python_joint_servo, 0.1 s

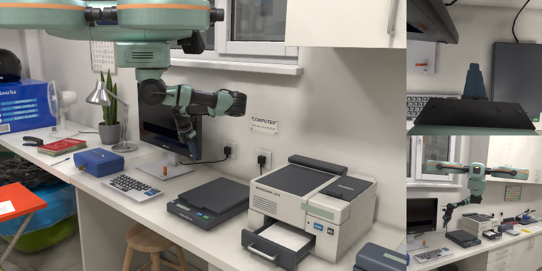R joints -1 82 -114 137 -135 85 103, 207 299 166, 28 26 -92, 67 -74 0, 0. Torso joints 647. Camera 205 -1250 685, 2 96 -26, 100 -2 0
arm.servo_j([-0.023, 1.428, -1.984, 2.397, -2.364, 1.482, 1.799])
arm.gripper.move(0.000)
torso.move(0.647)

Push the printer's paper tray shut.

arm.servo_j([0.185, 1.515, -1.987, 2.472, -2.317, 1.391, 1.681])
